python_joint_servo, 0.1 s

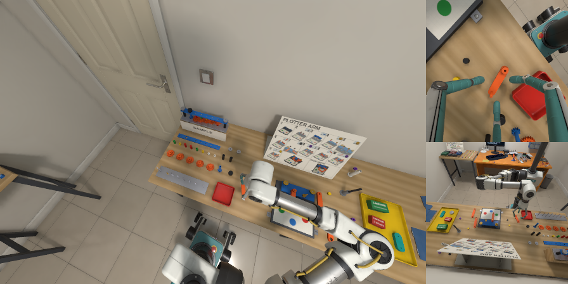R joints 114 38 -83 134 106 -95 -20, 465 -59 872, 0 -1 -100, -44 90 -1, 60, tips 0 -37 200, 31 18 200, -32 18 199. Torso joints 182. Base. Camera 238 25 1681, 44 24 -87, 47 -88 0
arm.servo_j([1.993, 0.667, -1.450, 2.332, 1.845, -1.652, -0.348])
arm.gripper.move(0.060)
arm.move_thumb(0.000, -0.037, 0.200)
arm.move_index(0.031, 0.018, 0.200)
arm.move_middle(-0.032, 0.018, 0.199)
torso.move(0.182)
base.move(0.000, 0.000, 0.000)

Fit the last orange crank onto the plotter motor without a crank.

arm.servo_j([1.978, 0.656, -1.454, 2.345, 1.824, -1.635, -0.341])
arm.move_index(0.032, 0.018, 0.200)
arm.move_middle(-0.033, 0.019, 0.200)
